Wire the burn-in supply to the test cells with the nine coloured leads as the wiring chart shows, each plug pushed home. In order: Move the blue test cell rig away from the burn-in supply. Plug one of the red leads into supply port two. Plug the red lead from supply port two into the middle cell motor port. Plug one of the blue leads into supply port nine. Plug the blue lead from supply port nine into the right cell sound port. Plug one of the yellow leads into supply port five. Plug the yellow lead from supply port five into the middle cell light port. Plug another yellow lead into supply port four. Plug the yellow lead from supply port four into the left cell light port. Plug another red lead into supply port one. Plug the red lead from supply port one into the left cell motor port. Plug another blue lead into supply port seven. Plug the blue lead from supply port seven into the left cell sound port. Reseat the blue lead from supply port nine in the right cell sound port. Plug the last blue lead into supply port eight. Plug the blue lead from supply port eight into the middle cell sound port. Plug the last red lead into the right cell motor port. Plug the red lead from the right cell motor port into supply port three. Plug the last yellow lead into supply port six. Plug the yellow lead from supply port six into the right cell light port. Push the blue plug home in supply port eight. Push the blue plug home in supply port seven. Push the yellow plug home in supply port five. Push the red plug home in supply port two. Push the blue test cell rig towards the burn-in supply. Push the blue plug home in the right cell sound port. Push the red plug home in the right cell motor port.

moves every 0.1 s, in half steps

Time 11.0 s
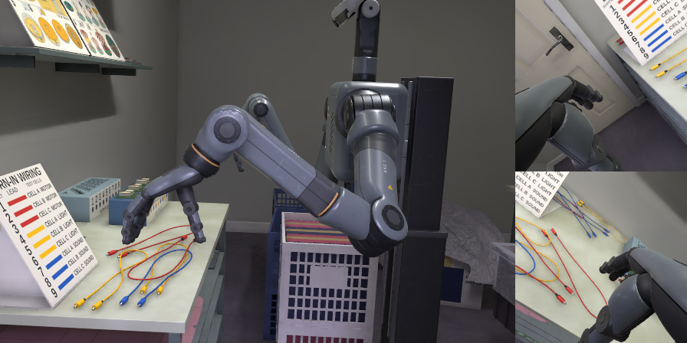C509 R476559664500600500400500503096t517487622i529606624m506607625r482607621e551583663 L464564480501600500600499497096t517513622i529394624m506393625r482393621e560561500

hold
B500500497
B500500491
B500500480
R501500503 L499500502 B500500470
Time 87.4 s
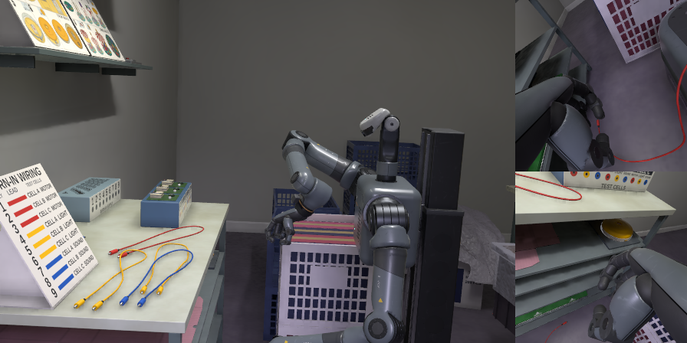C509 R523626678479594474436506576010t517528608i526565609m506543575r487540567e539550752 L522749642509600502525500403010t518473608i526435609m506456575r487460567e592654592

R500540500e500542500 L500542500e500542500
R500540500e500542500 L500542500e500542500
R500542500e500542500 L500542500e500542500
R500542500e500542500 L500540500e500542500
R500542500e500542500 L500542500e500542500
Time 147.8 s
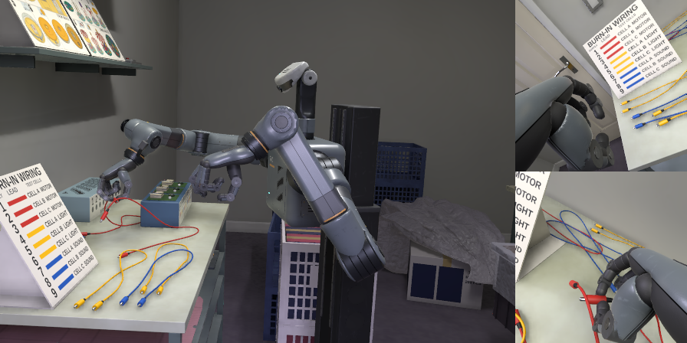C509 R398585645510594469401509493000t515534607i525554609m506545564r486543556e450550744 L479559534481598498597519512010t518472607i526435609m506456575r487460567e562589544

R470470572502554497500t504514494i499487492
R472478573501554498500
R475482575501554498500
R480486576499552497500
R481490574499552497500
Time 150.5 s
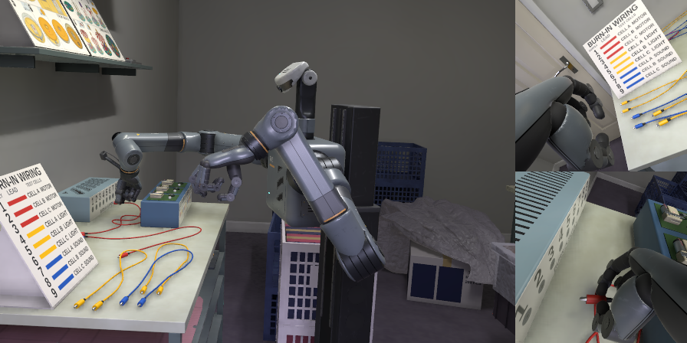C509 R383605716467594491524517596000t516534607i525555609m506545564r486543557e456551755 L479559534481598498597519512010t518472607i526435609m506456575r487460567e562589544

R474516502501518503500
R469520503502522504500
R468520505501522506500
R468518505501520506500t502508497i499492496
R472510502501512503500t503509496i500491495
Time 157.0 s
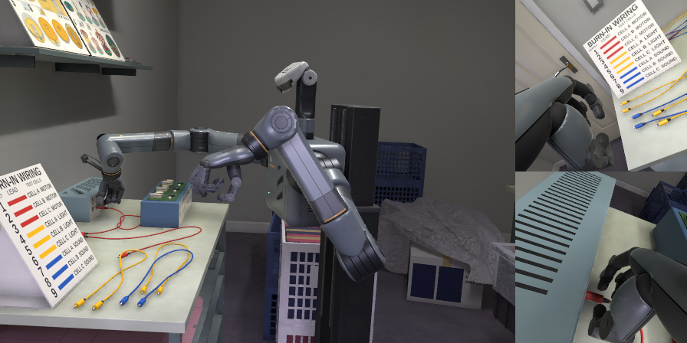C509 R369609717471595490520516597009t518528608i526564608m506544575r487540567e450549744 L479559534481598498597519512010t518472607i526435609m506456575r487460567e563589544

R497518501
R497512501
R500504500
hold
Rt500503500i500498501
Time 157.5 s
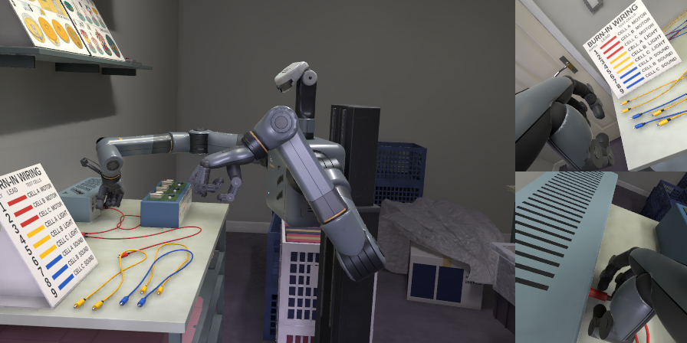C509 R369611717471595490520516597009t518528608i526564608m506544575r487540567e450550744 L479559534481598498597519512010t518472607i526435609m506456575r487460567e563589544

Rt500505500i500496501
Ri500495500
Ri500494500
Rt500502500i500494500
Ri500500499
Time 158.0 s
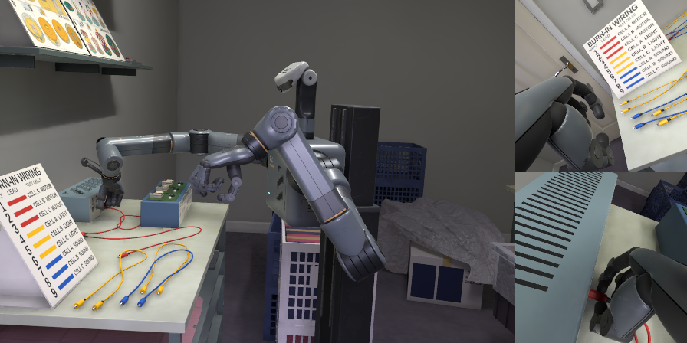C509 R369611717471595490520516597002t518533608i525559610m506544575r487540567e450550744 L479559534481598498597519512010t518472607i526435609m506456575r487460567e563589544

Rt500498499i500499499
Rt500506496i499492495m500500498r500500498
Rt502513492i499484491m500500497r500500497
Rt503519489i499481487
Rt503518490i499482488m500500497r500500497
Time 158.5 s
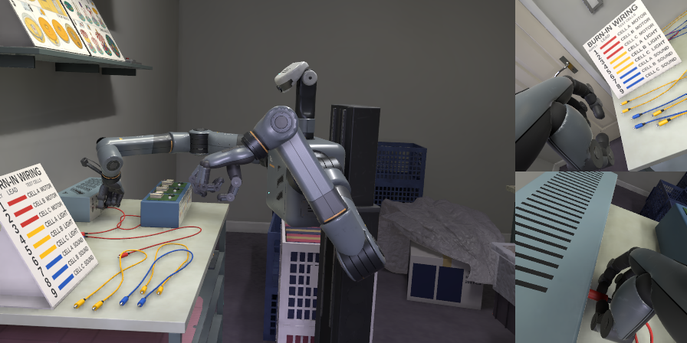C509 R369611717471595490520516597000t517535606i525556608m506544573r487540565e450550744 L479559534481598498597519512010t518472607i526435609m506456575r487460567e563589544

Rt503518491m500500497r500500497
Ri499482489m500500497r500500497
Rm500500497r500500497
Rm500500497r500500497
hold
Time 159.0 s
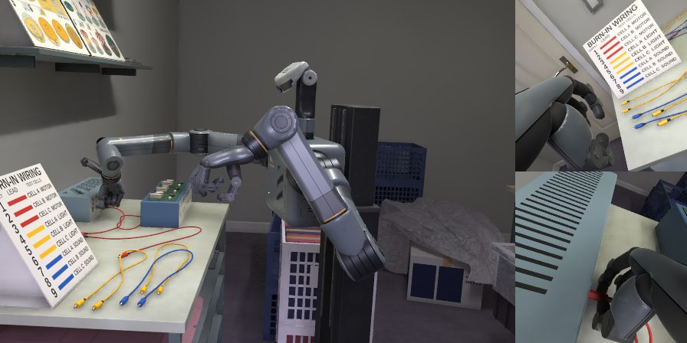C509 R369611717471595490521516597000t516536606i525556608m506544568r487540560e450550744 L479559534481598498597519512010t518472607i526435609m506456575r487460567e563589544

R499498494i498481487m500500497r500501497
R496496492
R494496491
R491496492m500501498r500501499
R491498492
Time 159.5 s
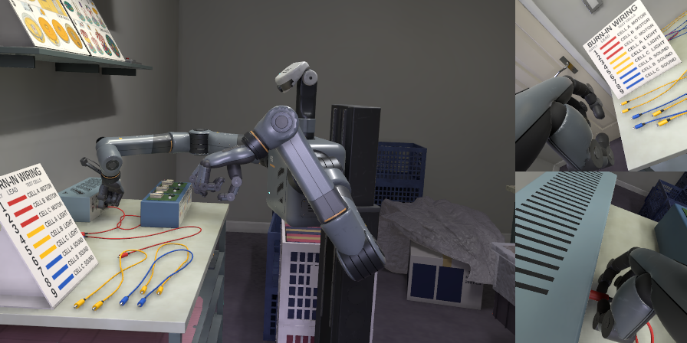C509 R368611717471595491521516596000t516536606i525556608m506544565r487542557e450550743 L479559534481598498597520512010t518472607i526435609m506456575r487460567e563589544

R491498492
hold
hold
hold
R491500489
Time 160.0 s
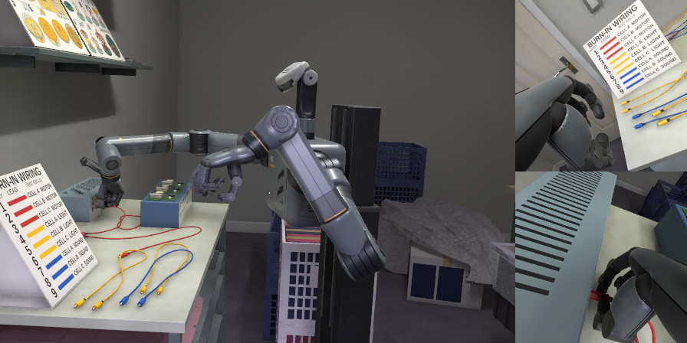C509 R368611717471595491521516596000t516536606i525556608m506545564r487542557e450550743 L479559534481598498597520512010t518472607i526435609m506456575r487460567e563589544

hold
R483498489
R477498487
hold
hold
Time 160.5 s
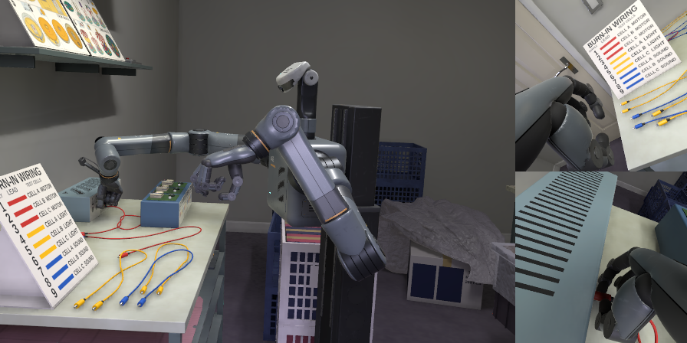C509 R367611717471595491522516596000t514537605i525557609m506545564r487542557e449550741 L479558534480598498597520512010t518472607i526435609m506456575r487460567e563589544

R483498489
R483496486
R484496484
R487496487
R488500489
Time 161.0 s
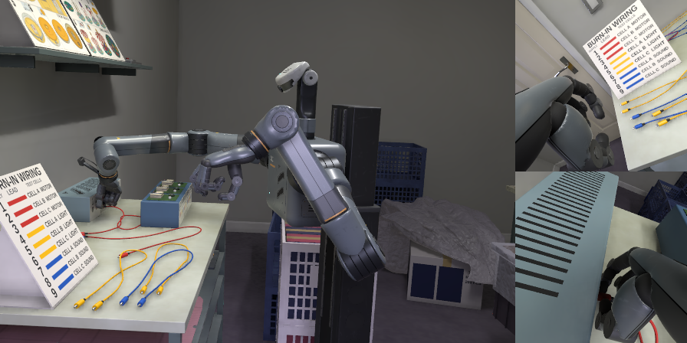C509 R366611717471595491522516596000t514538605i525557609m506545564r487542557e449550741 L479559534480598498597520512010t518472607i526435609m506456575r487460567e563589544

R488504489
R488504489
hold
R486500488
R489498488
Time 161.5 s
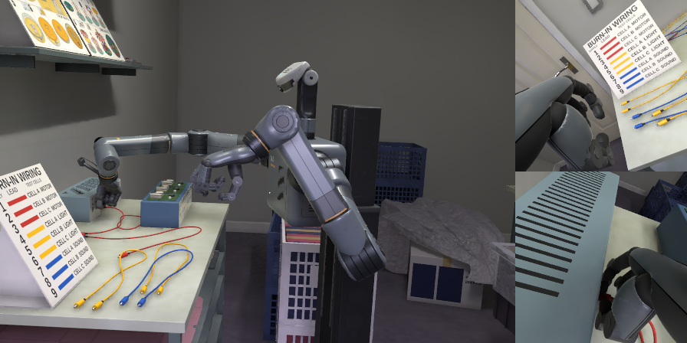C509 R366611717471595491522516596000t514538605i525557609m506545564r487542557e449550741 L479559534480598498597520512010t518472607i526435609m506456575r487460567e563589544

R497498491
R503498492t505512494i499485491
R503498492t501504498i499494497
Rt499500500i500500501
Rt499499500i500501500
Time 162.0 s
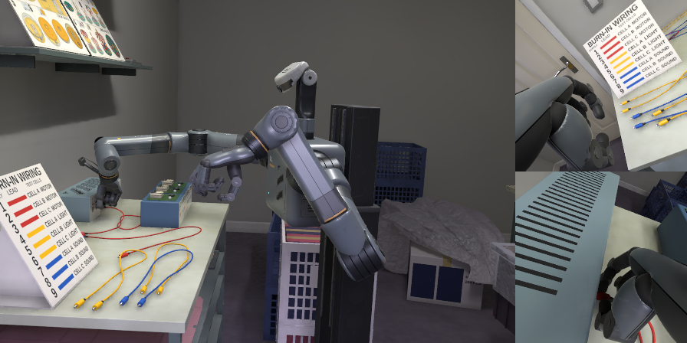C509 R367611717471595490521516597000t514537606i525560610m506545564r487542557e449550742 L479559534481598498597519512010t518472607i526435609m506456575r487460567e563589544

R502500494t500498499i500500499 L498500499
Rt500497500i500500499
R501502498t500498500i500499499
R501500498500500500500i500499499
R501498498t500498500i500500499 L500500500
R503484499t501495501i500504499m500499504r500499504
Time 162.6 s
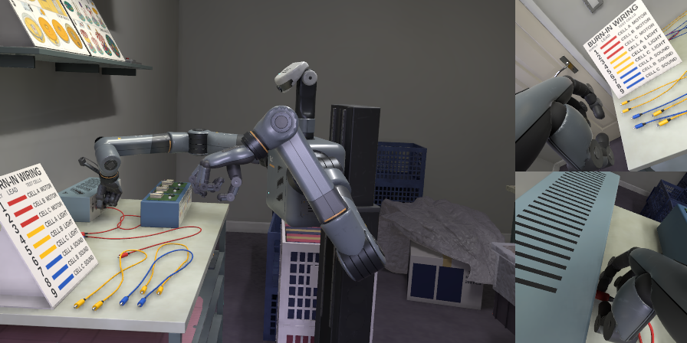C509 R367611717471595490520516597003t514534605i525562609m506545564r487542557e449550742 L479559534481598498597519512010t518472607i526435609m506456575r487460567e563589543

R508468498t502494502m500500506r500499505
R530466499t503495502m500500506r500499505
R552470499m500500506r500499506
R556476500m500499505r500499505
R549482499
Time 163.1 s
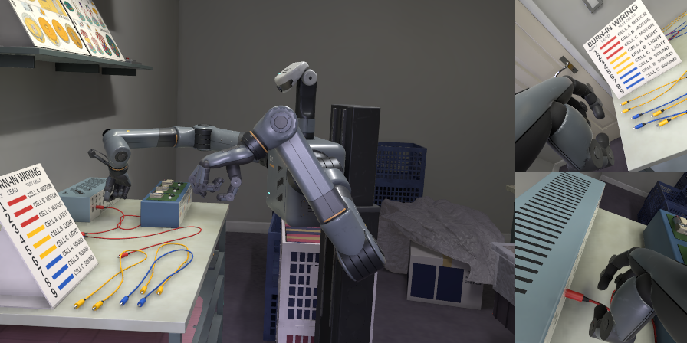C509 R378602716470595490520516597010t517528608i526565609m506544573r487540566e455545751 L478559534481598498597519512010t518472607i526435609m506456575r487460567e563589543

R529492500m500500502 L501500498
R510498500
hold
R498500499
R498494499
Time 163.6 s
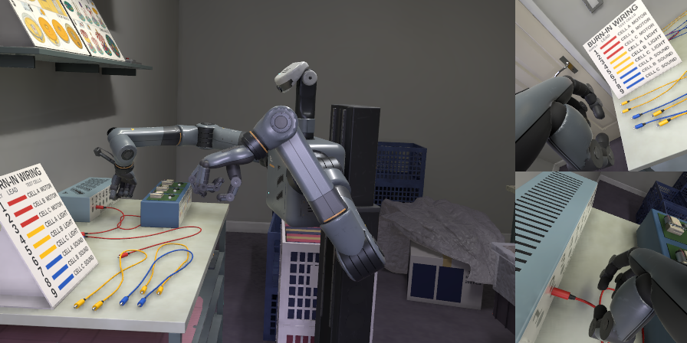C509 R380602716471595490520516597010t517528608i526565609m506544575r487540566e455545752 L478559534481598498597519512010t518472607i526435609m506456575r487460567e563589543

R499470494500498500500
R501444484500494500500
R499422458502488501500
R497416430503480502500
R494436402506470502500e478466451
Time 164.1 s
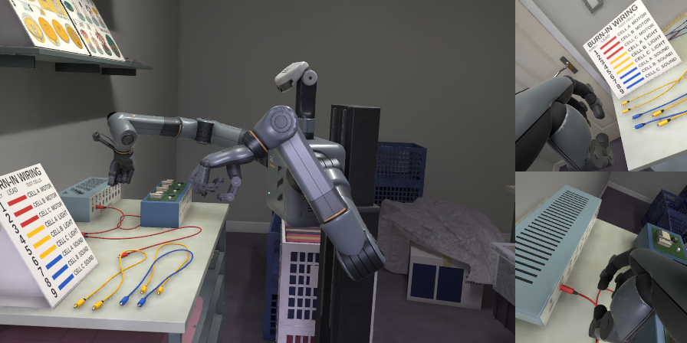C509 R380586707471595489511515598010t517528608i526565609m506544575r487540566e453539748 L479559534481598498597519512010t518472607i526435609m506456575r487460567e563589543

R491466382508466503500e472470435
R488500376507464505500
R488528380507466505500
R487556392504470505500
R487578406504474505500
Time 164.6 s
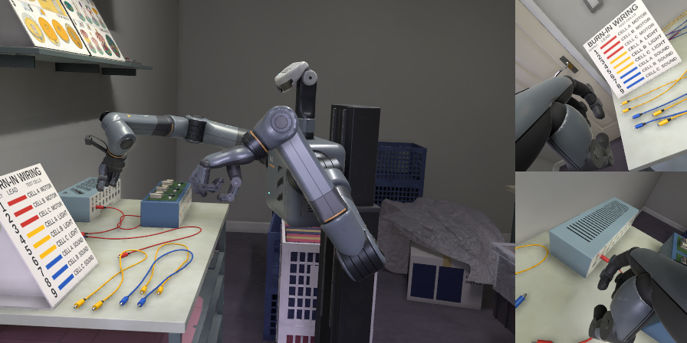C509 R377588675472595486479509597010t517528608i526565609m506544575r487540566e445538729 L479559534481598498597519512010t518472607i526435609m506456575r487460567e563589544

R485596427502480504500
R485602448501486503500
R487590469499492502500
R492564487 L502500501
R498534496
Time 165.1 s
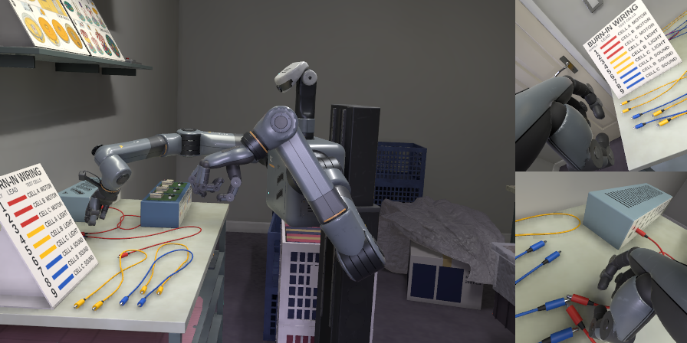C509 R373611662473595484468507595010t517528608i526565609m506544575r487540566e443548718 L479559534481598498597519512010t518472607i526435609m506456575r487460567e563589544

R500510500
hold
hold
hold
hold
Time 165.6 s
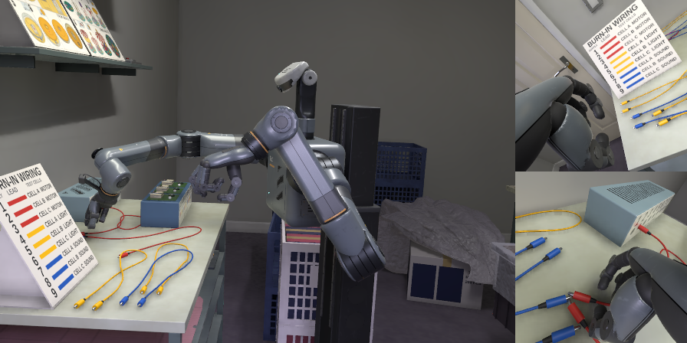C509 R373613662472595483468507595010t517528608i526565609m506544575r487540566e443549718 L479559534481598498597519512010t518472607i526435609m506456575r487460567e563589544

R487510498498504499500
R475520495494506498500
R477524494494506498500
R485522497497504498500
R494518498498502499500
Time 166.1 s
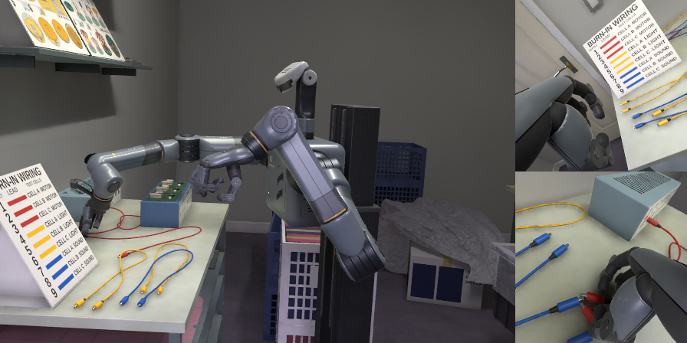C509 R369617661473595481473511596010t517528607i526565609m506544575r487540566e442552713 L479559534481598498597519512010t518472607i526435609m506456575r487460567e563589544

R498516499
hold
R499514502500500500500t500501501i500498500
Rt500503501i500495500
hold
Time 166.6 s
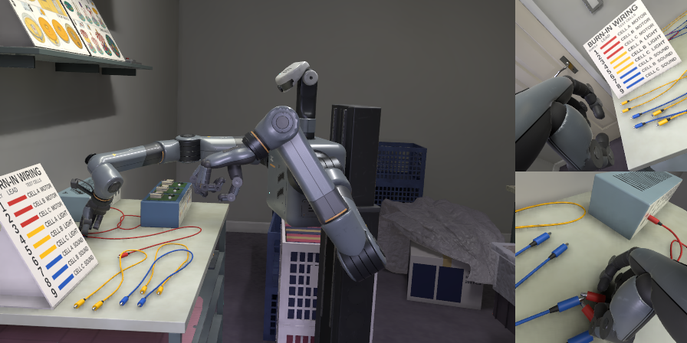C509 R369618661473594480473513595006t518530606i525562609m506544575r487540566e442553713 L479559534481598498597520512010t518472607i526435609m506456575r487460567e563589544

Ri500495500
Ri500495500
Rt500501501i500495500
R497512501t499501501i499495500
Rt499502501i499495500
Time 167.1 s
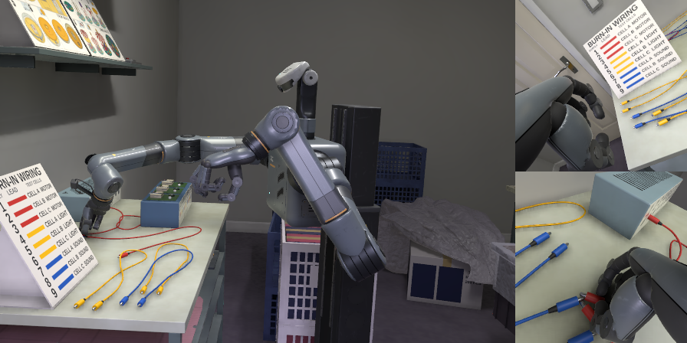C509 R369618661473594480473513595001t518533606i525556609m506544575r487540566e442553713 L479559534481598498597520512010t518472607i526435609m506456575r487460567e563589544

Rt499498501i500499500
Rt500501500i500498498m500500499
Rt501502500i500497497m500500497r500500497
hold
Rt501503500i500496498m500500497r500500497
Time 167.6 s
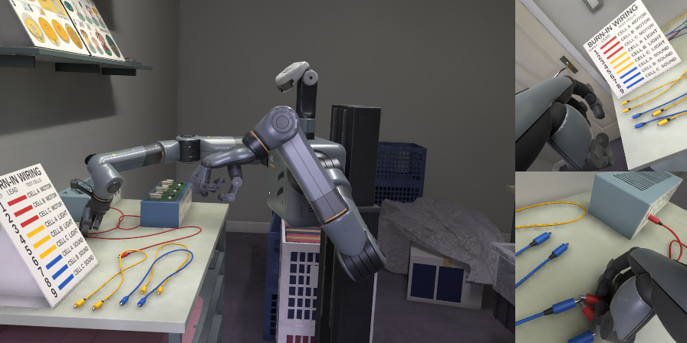C509 R369618661473594480473513595000t517533606i525555609m506544572r487540564e442553713 L479559534481598498597520512010t518472607i526435609m506456575r487460567e563589544

Rm500500497r500500497
Rm500500497r500500497
Rm500500497
R495508507m500500497r500500497
R493506514
